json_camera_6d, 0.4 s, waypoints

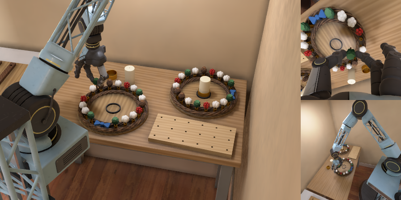R -244 -90 1862, -1 77 63, -74 -43 51, 23, tips 0 -25 175, 30 95 176, 0 21 177, -30 95 176. Base. Camera 1271, 1 -77 -64
{"arm": {"position": [-0.244, -0.090, 1.862], "rotation": [-0.669, 0.467, -0.579, -0.743, -0.429, 0.514], "gripper": 0.023, "thumb": [0.000, -0.025, 0.175], "index": [0.030, 0.095, 0.176], "middle": [0.000, 0.021, 0.177], "ring": [-0.030, 0.095, 0.176]}, "base": [0.000, 0.000, 0.000]}

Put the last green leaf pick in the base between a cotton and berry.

{"arm": {"position": [-0.293, -0.072, 1.899], "rotation": [-0.668, 0.466, -0.580, -0.744, -0.432, 0.510], "gripper": 0.008, "thumb": [0.000, -0.003, 0.166], "index": [0.030, 0.095, 0.175], "middle": [0.000, -0.011, 0.162], "ring": [-0.030, 0.095, 0.176]}, "base": [0.000, 0.000, 0.000]}
